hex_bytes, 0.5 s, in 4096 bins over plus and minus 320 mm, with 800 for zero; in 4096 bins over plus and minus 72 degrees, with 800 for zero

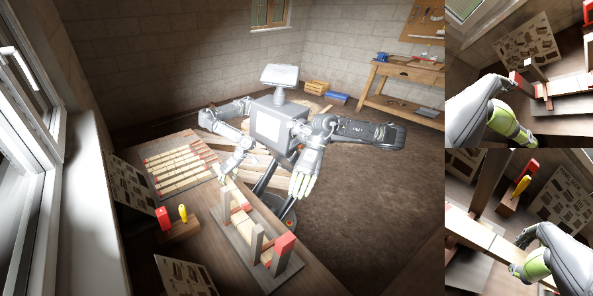R 8 736 722, -1 100 0, -91 -1 -41, 30, tips 14 25 124, 24 69 125, 7 70 125, -10 43 56, -22 42 51. L 252 535 513, 1 100 0, 58 -1 81, 96, tips 15 12 123, 21 -106 124, 4 -106 125, -13 -107 122, -28 -104 102. Base. Camera 896, -2 59 81, 100 3 0

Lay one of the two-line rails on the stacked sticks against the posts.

8087FD800800800800D908008008008008008008008008008008008008008008007F67FF80380080080000080080080080080080080080080080080080080080080085EAD488E
